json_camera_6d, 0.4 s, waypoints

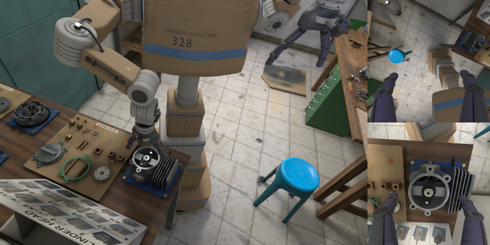R -136 113 802, -11 66 74, 93 33 -16, 126, tips 0 -74 146, 0 72 147. L 307 -167 605, -10 66 74, -99 0 -13, 126, tips 0 75 146, 0 -74 147. Base. Camera 790, 10 -66 -74
{"right": {"position": [-0.136, 0.113, 0.802], "rotation": [0.355, -0.673, 0.649, 0.929, 0.332, -0.164], "gripper": 0.126, "thumb": [0.000, -0.074, 0.146], "index": [0.000, 0.072, 0.147]}, "left": {"position": [0.307, -0.167, 0.605], "rotation": [0.086, 0.750, -0.656, -0.991, -0.004, -0.135], "gripper": 0.126, "thumb": [0.000, 0.075, 0.146], "index": [0.000, -0.074, 0.147]}, "base": [0.000, 0.000, 0.000]}

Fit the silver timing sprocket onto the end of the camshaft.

{"right": {"position": [-0.142, 0.105, 0.791], "rotation": [0.289, -0.695, 0.658, 0.951, 0.285, -0.117], "gripper": 0.111, "thumb": [0.000, -0.062, 0.146], "index": [0.000, 0.061, 0.147]}, "left": {"position": [0.307, -0.167, 0.605], "rotation": [0.086, 0.750, -0.655, -0.991, -0.004, -0.134], "gripper": 0.126, "thumb": [0.000, 0.075, 0.146], "index": [0.000, -0.074, 0.147]}, "base": [0.000, 0.000, 0.000]}
